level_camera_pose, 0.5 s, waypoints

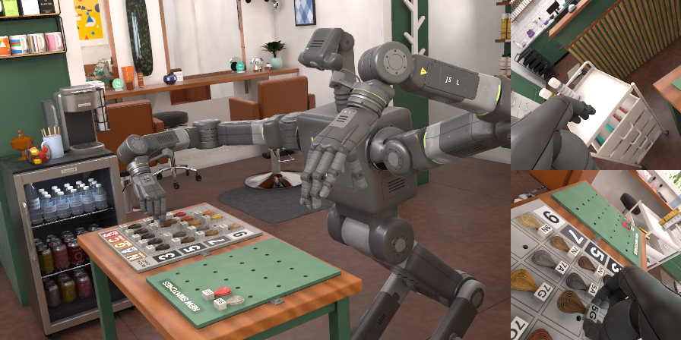R -321 527 1513, 0 100 0, 53 0 -85, 9, tips 15 30 124, 15 64 125, 7 45 63, -10 42 56, -22 42 50. L 110 282 890, 0 100 0, 85 0 53, 96, tips 15 12 123, 21 -106 124, 4 -106 125, -13 -107 122, -28 -104 102. Base. Camera 1430, -2 26 97, 100 8 0
R420632628500600500553500415009t500500500i500500500m500500500r500500500l500500500 L527570472500600500585500553096t500500500i500500500m500500500r500500500l500500500 B500500500

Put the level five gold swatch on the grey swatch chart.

R420632628500600500553500415000t501515495i502486496
